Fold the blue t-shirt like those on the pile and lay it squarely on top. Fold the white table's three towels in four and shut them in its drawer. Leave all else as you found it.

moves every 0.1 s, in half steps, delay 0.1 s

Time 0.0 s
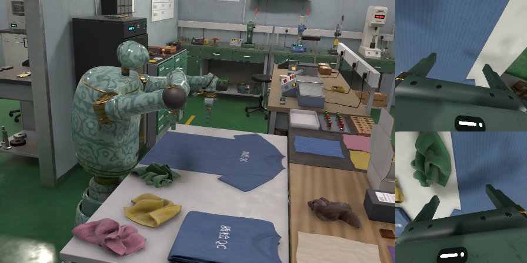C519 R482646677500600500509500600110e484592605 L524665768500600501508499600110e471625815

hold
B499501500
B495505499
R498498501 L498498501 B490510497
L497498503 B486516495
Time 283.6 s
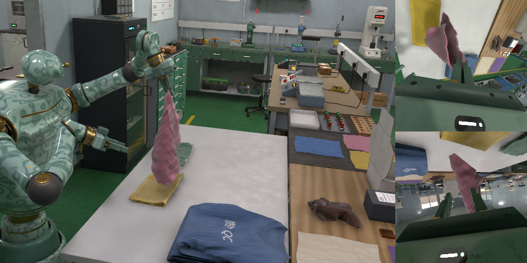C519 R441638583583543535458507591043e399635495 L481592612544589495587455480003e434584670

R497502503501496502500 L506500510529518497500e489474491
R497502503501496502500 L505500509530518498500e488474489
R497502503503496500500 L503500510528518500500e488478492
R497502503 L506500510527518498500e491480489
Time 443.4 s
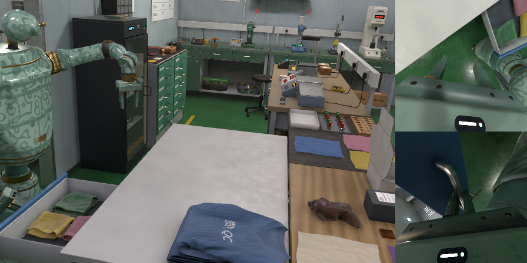C519 R334724606576559527437576513012e248639572 L427631693502600500416502446060e390573756

R558500488
R562500487
R565500487
R562500487
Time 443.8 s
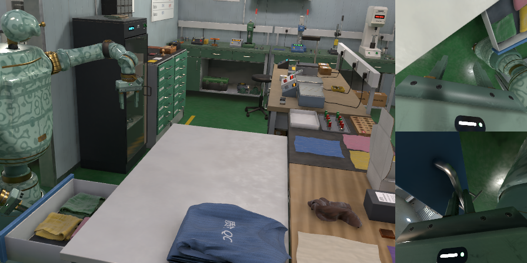C519 R343724605576559527436576513012e252642572 L427631693502600500416502446060e390573756

R562500487
R562500487
R565500487
R565500487
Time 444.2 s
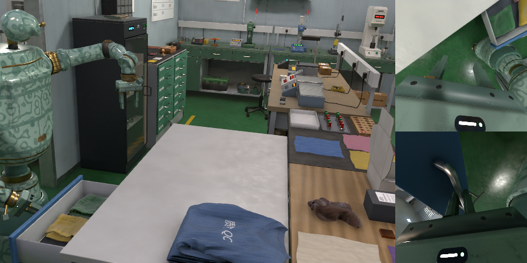C519 R354724602576559527436576513012e258647571 L427631693502600500416502446060e390573756

R565502487
R562502487
R562502487e541524508
R561502488
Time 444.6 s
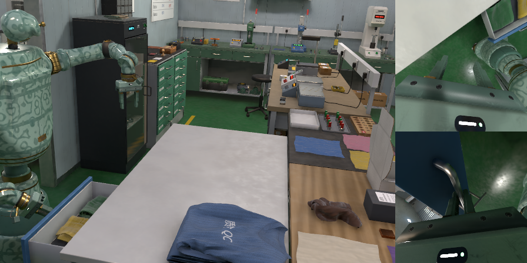C519 R366724600576559527436576513012e266652570 L427631693502600500416502446060e390573756

R562502487
R562502487
R563502488
R563502488
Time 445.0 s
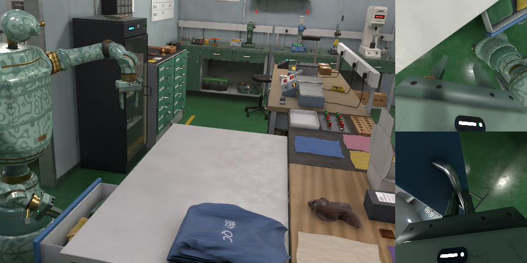C519 R377724597576559527436576513012e274656570 L427631693502600500416502446060e390573756

R561502488
R561502488
R562502490
R563502488
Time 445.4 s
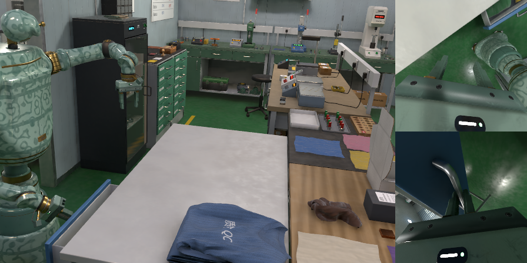C519 R389724595576559527437576513012e284658568 L427631693502600500416502446060e390573756

R562502490
R561502488e552510503
R555502490
R550502492502502499500
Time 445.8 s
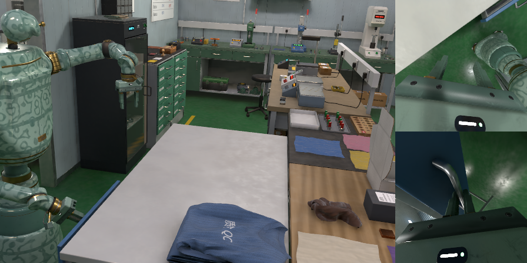C519 R400724592576559527437576513012e294660567 L427631693502600500416502446060e390573756

R540502495
R530502495
R517502499
hold
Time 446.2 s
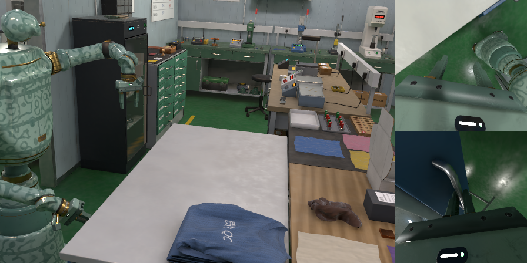C519 R407724590576559527437576513012e301660566 L427631693502600500416502446060e390573756

hold
R513502500
R517502499
R521502498
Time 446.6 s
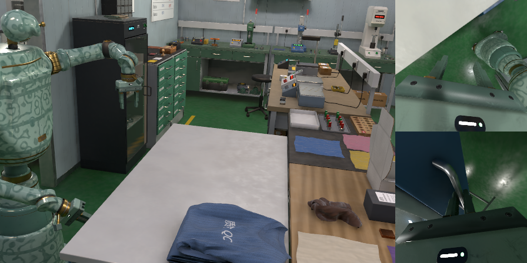C519 R409724590576559527437576513012e302660565 L427631693502600500416502446060e390573756

R521502498
R521502498
R521502498
R520502499
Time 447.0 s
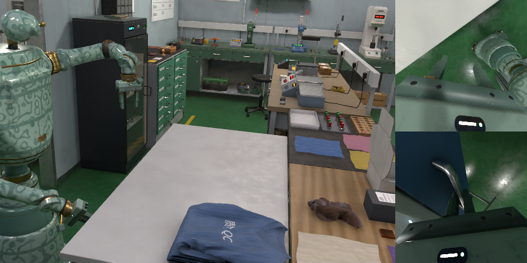C519 R411724590576559527437576513012e305660565 L427631693502600500416502446060e390573756

R520502499
hold
R508502501
hold
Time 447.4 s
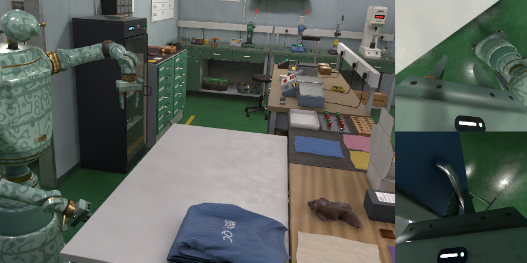C519 R414724589577558527437577513012e308660564 L427631693502600500416502446060e390573756

hold
R507502502
R511502501
hold
hold
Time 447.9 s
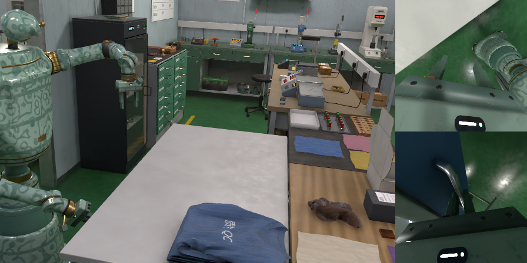C519 R414724589576559527437577513012e308660564 L427631693502600500416502446060e390573756

hold
R513502500
R516502500
hold
hold
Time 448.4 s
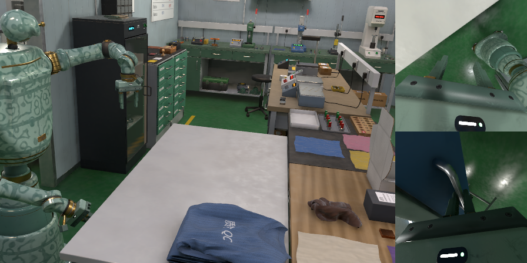C519 R414724589576559527437576513012e308660564 L426631693502600500416502446060e390573756

R508502501502502499518
R501500502
hold
R493498501
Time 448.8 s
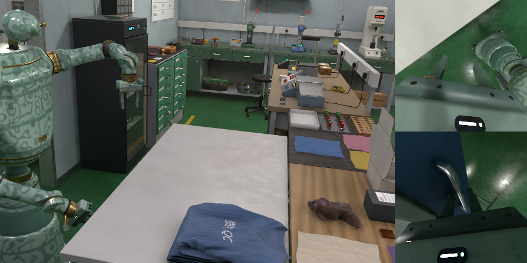C519 R414724589577558527437576513030e308660564 L427631693502600500416502446060e390573756

R490492498
R482486494
R471478488
R462472485500500500506e449498496
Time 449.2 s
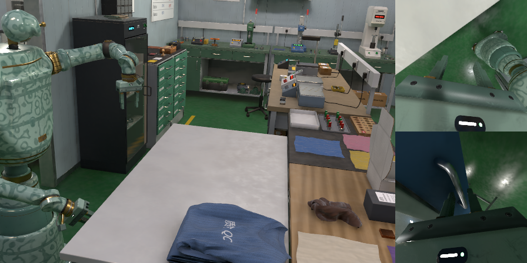C519 R412722589577558527437577514030e305660564 L427631693502600500416502446060e390573756

R453466482e442494494
R449460480500500500513e439488486
R448458479e438484479
R448458479500500500510e439480478
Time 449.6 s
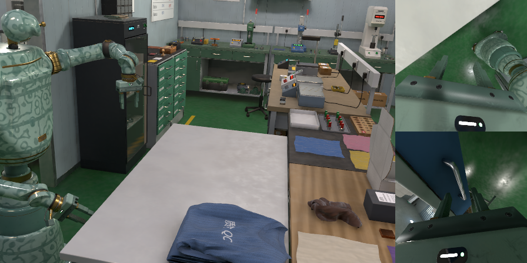C519 R402715585577558527437576514047e294658563 L427631693502600500416502446060e390573756

R446458480e442476475
R446456480500500500511e444472474
R446458480
R449458480500500500510
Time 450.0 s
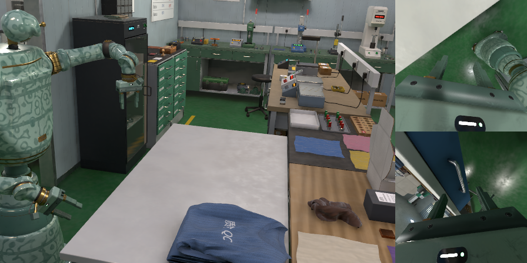C519 R390706581576559527437576514068e281654558 L427631693502600500416502446060e390573756

R449458480
R449458480500500497508
R452462480
R459466485500500500504
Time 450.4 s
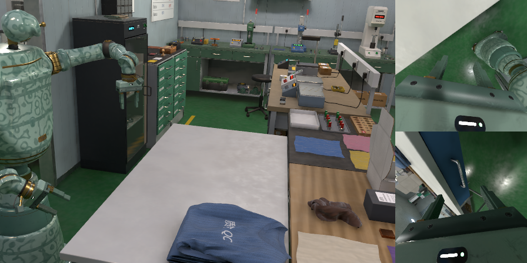C519 R380697577577558527437577514086e270646553 L427631693502600500416502446060e390573756

R470474489
R478482492
hold
R496498498
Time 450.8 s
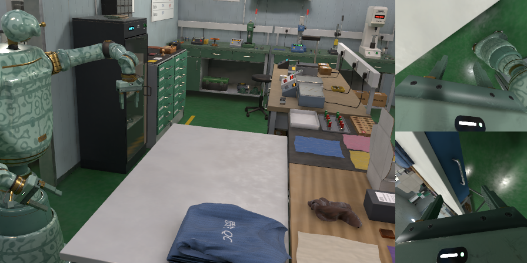C519 R373692575576559527437576514090e263639549 L427631693502600500416502446060e390573756

hold
hold
hold
hold
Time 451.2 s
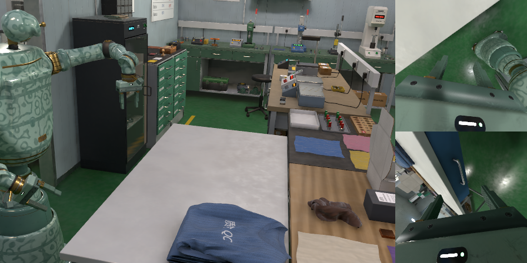C519 R373692575577559527437576514090e263638549 L427631693502600500416502446060e390573756

hold
hold
hold
hold
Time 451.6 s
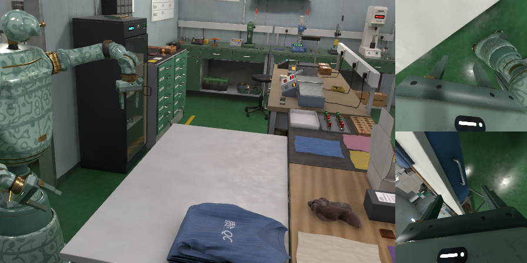C519 R373692575577559527437576514090e263638549 L427631693502600500416502446060e390573756

done
